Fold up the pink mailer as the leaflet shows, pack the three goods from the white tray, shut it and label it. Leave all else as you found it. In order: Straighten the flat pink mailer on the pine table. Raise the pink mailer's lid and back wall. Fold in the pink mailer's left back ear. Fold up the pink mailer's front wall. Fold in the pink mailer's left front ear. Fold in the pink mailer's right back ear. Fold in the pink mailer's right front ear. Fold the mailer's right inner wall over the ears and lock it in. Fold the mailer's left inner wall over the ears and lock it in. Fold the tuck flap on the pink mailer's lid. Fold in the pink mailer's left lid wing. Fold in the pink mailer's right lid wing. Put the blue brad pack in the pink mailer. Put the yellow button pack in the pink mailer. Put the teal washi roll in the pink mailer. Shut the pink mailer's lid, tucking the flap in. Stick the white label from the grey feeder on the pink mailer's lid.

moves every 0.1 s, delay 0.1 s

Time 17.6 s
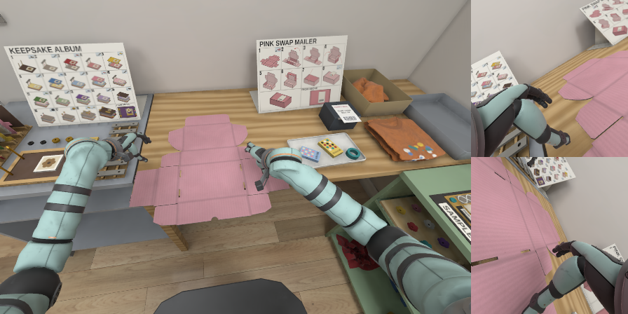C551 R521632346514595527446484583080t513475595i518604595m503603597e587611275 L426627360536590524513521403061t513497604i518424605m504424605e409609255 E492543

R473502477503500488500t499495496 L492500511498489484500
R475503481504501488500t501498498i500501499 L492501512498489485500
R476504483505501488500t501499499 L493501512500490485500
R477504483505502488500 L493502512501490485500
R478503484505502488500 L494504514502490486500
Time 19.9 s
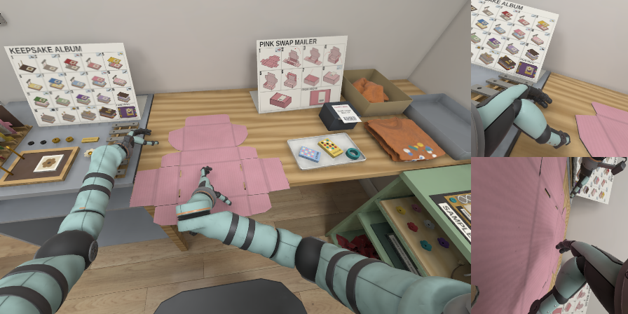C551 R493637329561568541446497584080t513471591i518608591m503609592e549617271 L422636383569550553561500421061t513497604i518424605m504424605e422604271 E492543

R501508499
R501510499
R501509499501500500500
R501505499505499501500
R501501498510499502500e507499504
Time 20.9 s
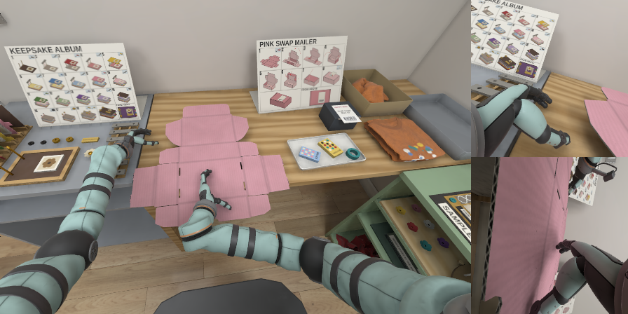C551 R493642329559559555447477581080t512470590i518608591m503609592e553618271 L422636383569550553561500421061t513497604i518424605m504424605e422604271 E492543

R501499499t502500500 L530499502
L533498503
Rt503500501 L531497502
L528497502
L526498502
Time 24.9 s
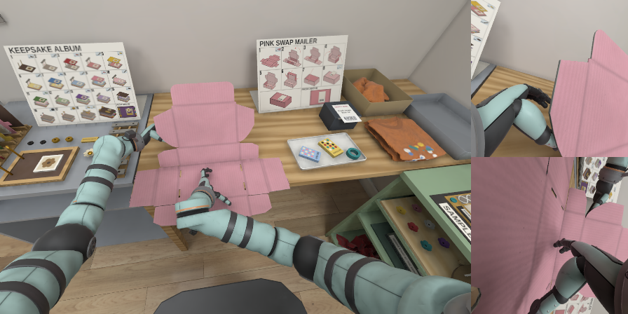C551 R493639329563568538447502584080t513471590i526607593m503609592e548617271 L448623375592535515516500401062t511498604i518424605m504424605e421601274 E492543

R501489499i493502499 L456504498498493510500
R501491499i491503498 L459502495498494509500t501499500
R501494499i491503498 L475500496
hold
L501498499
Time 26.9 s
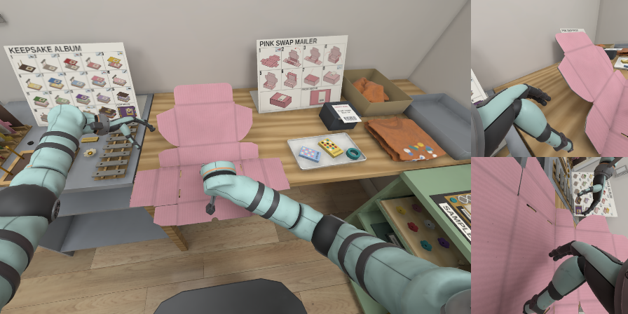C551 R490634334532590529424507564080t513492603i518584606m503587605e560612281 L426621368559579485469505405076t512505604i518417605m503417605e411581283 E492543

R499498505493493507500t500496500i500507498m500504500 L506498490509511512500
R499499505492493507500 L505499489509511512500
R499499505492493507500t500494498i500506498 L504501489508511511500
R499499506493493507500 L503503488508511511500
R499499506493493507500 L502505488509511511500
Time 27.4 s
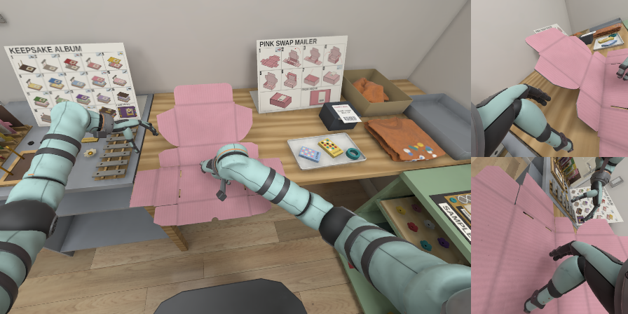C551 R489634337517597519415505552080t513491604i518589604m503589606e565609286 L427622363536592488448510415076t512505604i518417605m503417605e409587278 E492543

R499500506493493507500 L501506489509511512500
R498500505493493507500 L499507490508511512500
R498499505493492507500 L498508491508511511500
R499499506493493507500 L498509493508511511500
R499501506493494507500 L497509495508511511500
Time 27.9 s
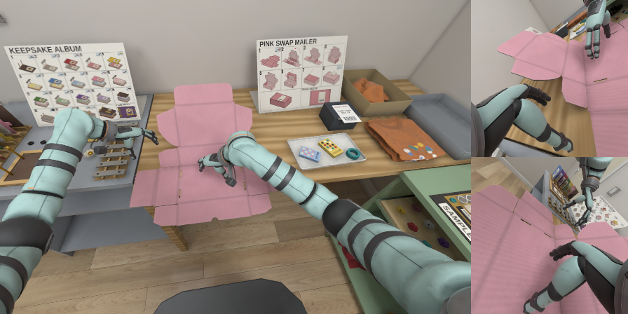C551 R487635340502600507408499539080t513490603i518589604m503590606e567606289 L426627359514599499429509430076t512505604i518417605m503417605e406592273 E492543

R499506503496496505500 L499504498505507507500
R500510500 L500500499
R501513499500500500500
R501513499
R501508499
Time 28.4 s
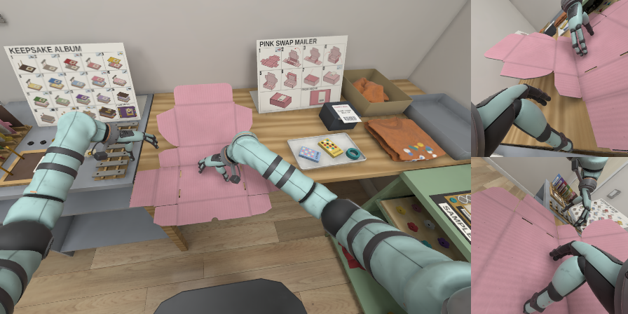C551 R486640342496600501406496535080t513489603i518589604m503589605e567606289 L425629358505600504423507436076t512505604i518417605m503417605e406594271 E492543

hold
hold
hold
L501499500
L505505500
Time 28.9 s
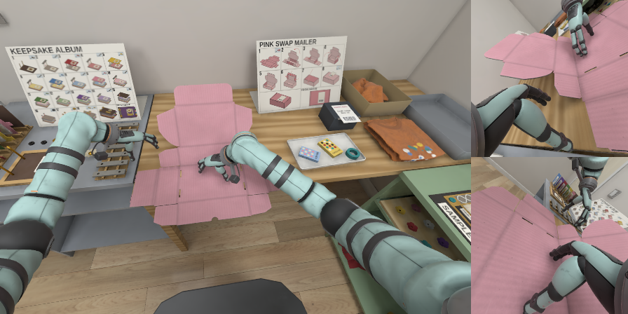C551 R486640343497600502406496535080t513489603i518589604m503589605e566606290 L425629359505600504423507436076t512505604i518417605m503417605e406594272 E492543

Rt501502500 L513516501
L515519497
L513512489
Rt501501501 L508500480
Rt500507502i500496501m500497501 L505490472500502500500
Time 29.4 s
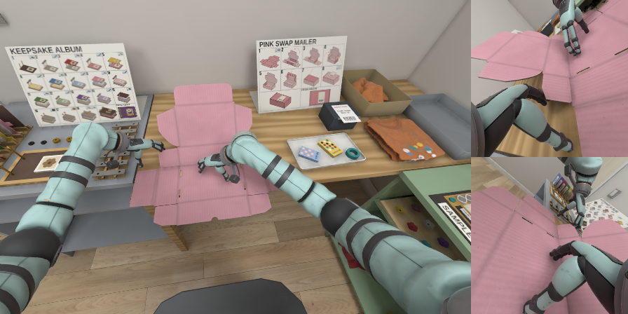C551 R486640342497600501406497535080t513489602i518589604m504590605e566606290 L430636356505600504423507436076t512505604i517417605m503417605e408598270 E492543

Rt500514503i500491502m500494501 L510486468500506500500
Rt500518503i500489503m500494501 L520485469500509500500
Rt500515504i500495502m500495501 L531488477500511500500
Rt500511503i500500501m500496501 L539494489499511500500
Rt500508503i500502500m500498501 L541499501499509499500
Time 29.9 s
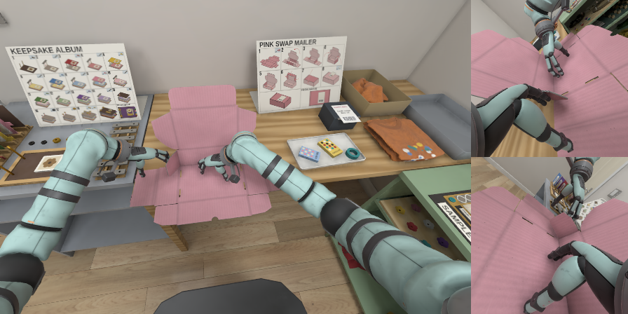C551 R486640343497600501406497535080t512490603i518582606m503589605e566606291 L441630342505600505415507447075t512505604i517417606m503417605e403602260 E492543

Rt500505502i500503499 L537503510499506499500
Rt500504501i500504499m500499501 L528507514500503500500e523502517
Rt500503501i500504499 L519508514m500498500
Rt500502501i500504499 L511507512
L505505508
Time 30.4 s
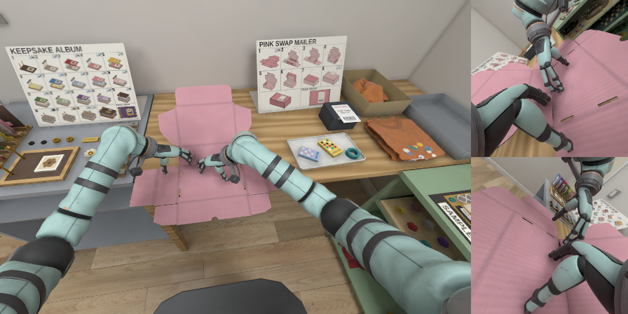C551 R486640343496600502406496535080t512490603i518586605m503589605e566606290 L456633347506600503412507454075t512505604i518417606m503418606e413603268 E492543

Rt500502500 L496498498m500497499
L483486484
Rt500502501i500501500 L469483479
L459490484500500499500
Rm500500501 L460498485502498496500m500501501
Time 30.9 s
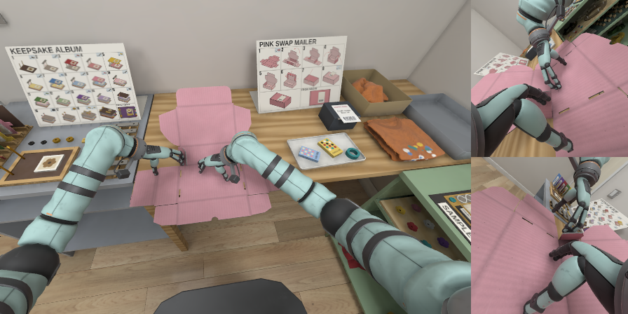C551 R486640343497600502406496535080t512489603i518588605m503589605e566606290 L447630342506600504412507454077t512505604i518417606m503415605e408603264 E492543

Rt501502501 L469502477505494491500
L482502465507492488500e491523448
Rm500501500 L493501454508491487500m500501500e499526438
L499500461506493490500e502519448
L501499481e502508475
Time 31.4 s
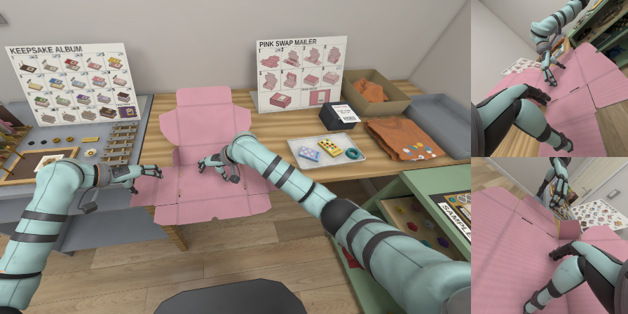C551 R486640343496600502406496535080t512489603i518587605m503589605e566606290 L436630324524595518422530445076t512505604i518417606m503417605e401612236 E492543

L501500496
hold
hold
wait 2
L501500501
hold
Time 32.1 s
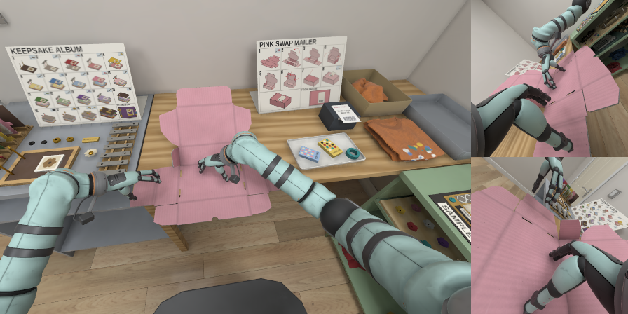C551 R486640343497600502406496535080t512489603i518587605m503589605e566606290 L436630323525595518423531445076t512505604i518417606m503417605e401613234 E492543

hold
L501499500
hold
L502500496500500499500t501503500i500497500m500497500
L506501478502500497500t501508498i500491498m500491499
L511504458504500495500t500513494i500487494m500486495
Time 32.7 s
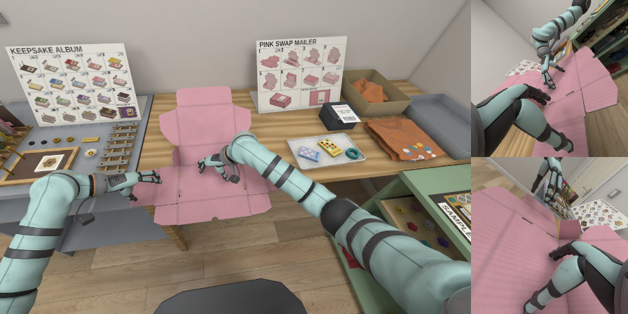C551 R486640343497600502406496535080t513489603i518587605m504589605e566606290 L437631321526595518423532445079t513506604i518415605m503416605e401613233 E492543

R502507498 L515506450505500494500t500516492i500484491m500483492e516512444
L518509450505500493500t499513493i500487492e523511444
L521512452505500492500t497508495i500491493e529509444
L525515456506500491500t500503497m500497498e536506448
L532519466507500490500i500498497e544506459
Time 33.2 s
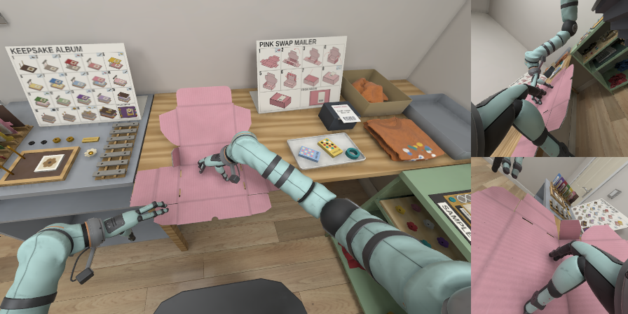C551 R486640343497600502406496535080t512489603i518587605m503589605e566606291 L448637293539587529429549449081t511524596i518399597m503397597e415619199 E492543

L539523478507500490500e548506472
L544525491506500491500e539505486
L543525500504499493500e521503497
L532527504502499496500e508503502
L519528505501499499500e502503507
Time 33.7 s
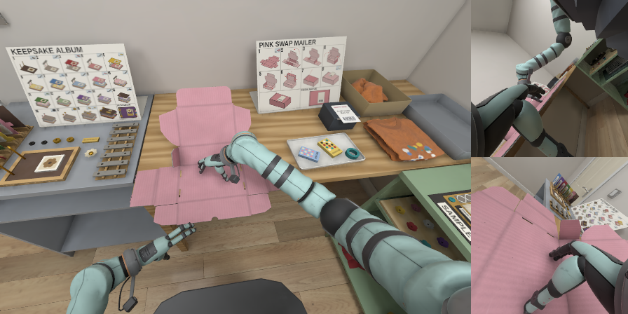C551 R486640343497600502406496535080t512489603i518587605m503589605e566606291 L468649288551578538438563453081t512524595i518398596m503397597e431621191 E492543

L511526509501499499500e498504512
L507520513501499499500
L503508516501499499500
L501496516501499498500e493503514
L501485510501498498500e487499505
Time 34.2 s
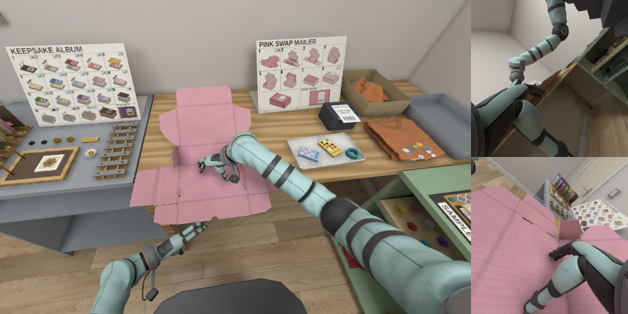C551 R486640343497600502406496535080t512489603i518587605m503589605e566606291 L473659294552575541441566454081t513524595i518398596m505397597e432623198 E492543

L501476505501496498500e492497496
L501470505500494500500m497499499
L500467508498493502500m497497498
L499467514494493505500
L497469518491494508500m497495498e495504517
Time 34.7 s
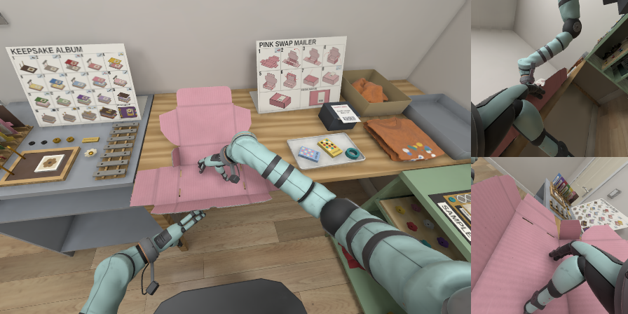C551 R486640343497600502406496535080t512489603i518587605m503590605e566606291 L473646299547576544444565448081t513524595i518398596m504400598e428623197 E492543

L496473521489497510500m498495497e497506529
L495478524488499512500m497494497e494506540
L494484524487499513500m498494497
L494489523486499513500m497493497
L495493522487499512500m497493497
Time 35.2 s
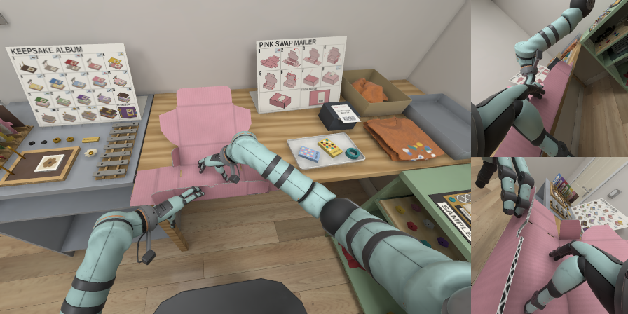C551 R486640343497600502406497535080t512489603i518587605m503590605e566606291 L469635311525593525434536434081t513524595i518398596m505399597e423625220 E492543

L496497519488499511500m496493497
L497499512492499507500
L499500505497500503500
Lm497498500
hold
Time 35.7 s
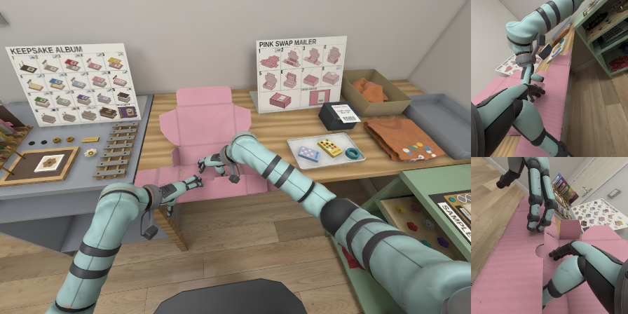C551 R486640343497600502406496535080t512489603i518587605m503590605e566606290 L468634316515598515432521430081t513524595i518398596m503394595e421623231 E492543

L500500498i500503502m499502502
L502495493499500501500t500495504i500508506m500509506
L504491488498500501500t500491506i500512507m501514508e502501496
L503494483498501502500t500491506i500513507m501515508e500501493
L501498479498503502500t500493504i500513505m500514506e496500489
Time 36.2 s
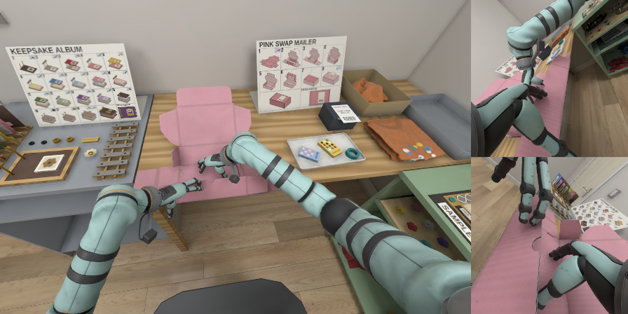C551 R486640343497600502406496535080t512489603i518587605m503590605e566606290 L469631312514598515431520430081t512519599i518406602m504402601e421623230 E492543

L499500477497504502500t500495503i500505502m499512503e493499487
L495500478498505502500t500495502i500502501m499504501e490498486
L487502481500505503500t500493502i500503500m500505500
L480503484501506505500t500494502m500502500
L475503487502506505500t500497501
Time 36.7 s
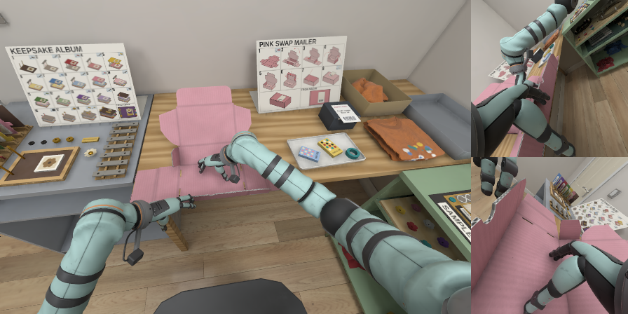C551 R486640343497600502406496535080t512489603i518587605m503590605e566606290 L464631301510599513425516435081t512509603i518416605m503415605e416622223 E492543

L471503490503505505500t500496501
L470504492504504505500e485492482
L471504494504504506500e488492483
L473504496505505506500e490493485
L476505499507505507500
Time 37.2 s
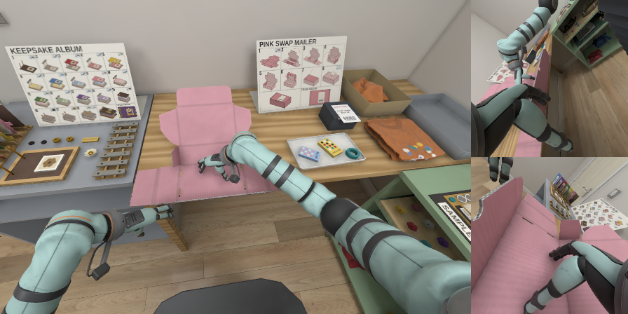C551 R486640343497600502406496535080t512489603i518587605m503589605e566606290 L447634296501598521418512445076t512505605i518417605m503417605e405617211 E492543

L478506502508504507500
L479505504507503507500
L488503503504502504500
hold
L500499500
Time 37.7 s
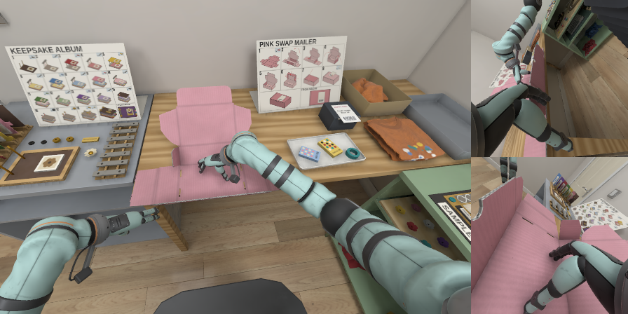C551 R486640343497600502406496535080t512489603i518587605m503589605e566606290 L438636298494595530414510450075t512505605i518417605m503417605e404615208 E492543

hold
L501500502
L499506511502500501500
L497511521504500501500
L497506525503501499500e505505519
L497497526500501497500e500502526
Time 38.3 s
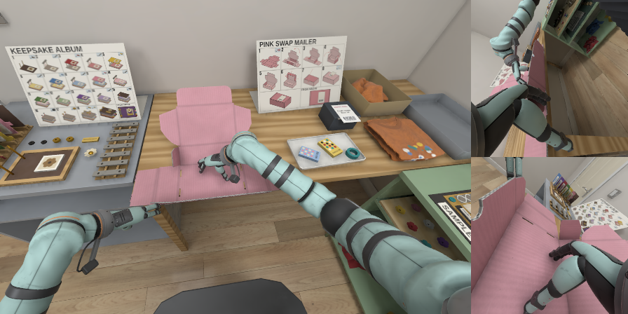C551 R486640343497600502406496535080t512489603i518587605m503589605e566606291 L437640304494594533414512451075t512505605i518417605m504417605e405616210 E492543

L502493530498502494500
L508492532496503492500
L516491529491504493500
L522490523486504494500
L528487514484502497500
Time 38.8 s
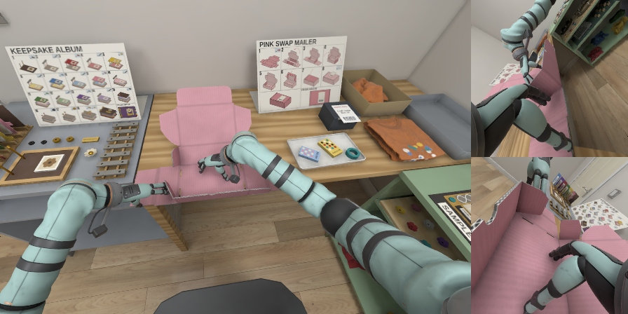C551 R486640343497600502406496535080t512489603i518587605m503589605e566606290 L442637319506597523413517454075t512505605i518417605m504417605e403615230 E492543

L532486505484501501500e501489538
L533492497489501502500
L532499492495500501500i500498500
L525503490
L517505489
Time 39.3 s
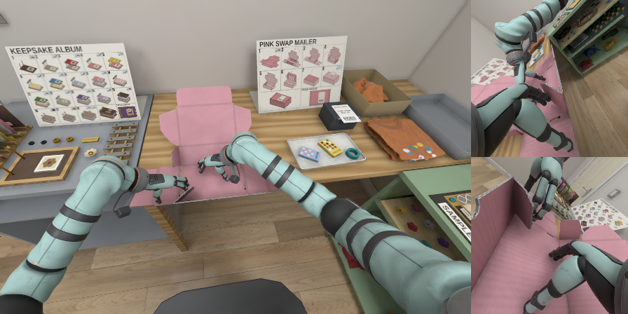C551 R486640342497600502406496535080t512489603i518587605m503589605e566606290 L459634318506600504412507453075t512505605i517417605m504417605e405612245 E492543

L509504491i501498500
hold
L490494507i501499500
L477488516
L466490512e486489504
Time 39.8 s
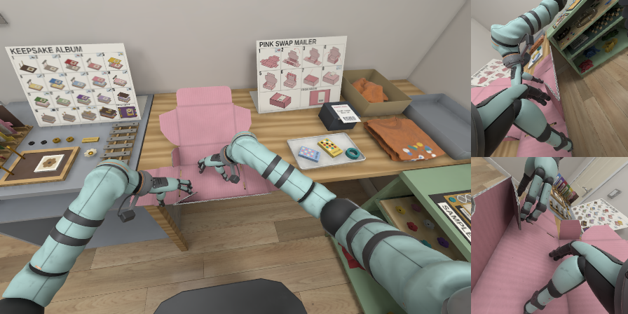C551 R486640343497600502406496535080t512489603i518587605m503590605e566606290 L458633318506600504412507453076t512505605i518416605m504417605e405612245 E492543

L462493503i500501500e484491494
L466486501500498500500e483489496
L475478504500497500500e484487502
L487483504e491490504
L497493502500499501500
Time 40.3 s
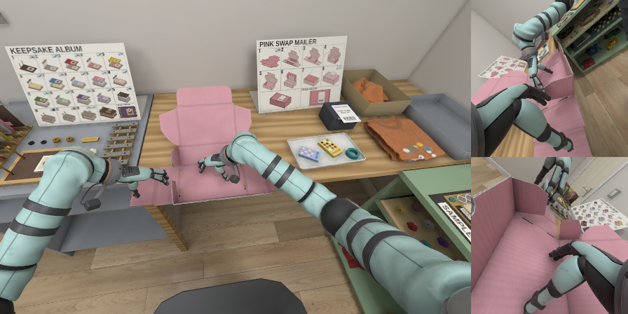C551 R486640343497600502406496535080t512489603i518587605m503589605e566606290 L442626321507600504413508451076t512505605i518417605m503417605e397606245 E492543

hold
hold
hold
R502499499 L503493503499498501500t500504499i500496499m500495500
R505491499499500499500t501500500i500502499 L506487506498496501500t500506499i500494499m500493500
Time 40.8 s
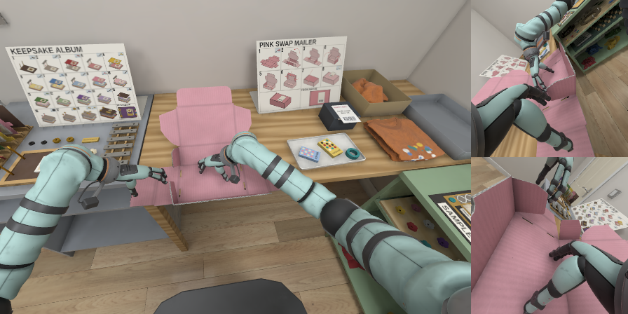C551 R486640343497600502406497535080t512489603i518587605m503590605e566606290 L441625322506600504414507450076t512505605i518417605m503417605e396605245 E492543

R517481499498500496500t501498499i500504498m500501499 L508485507499496502500m500494500
R528474499498500495500t500497499m500502499 L508485505499497502500
R522481499499500496500 L506490502500498501500
hold
hold
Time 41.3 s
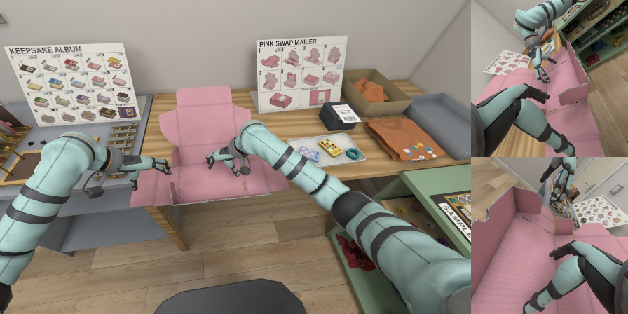C551 R495632342503600499406503535080t513487603i517587605m503591604e572602292 L444619324503600502417504445081t512510603i518411604m503410605e395601250 E492543

R500499499
hold
hold
R502499499 L501498499
hold
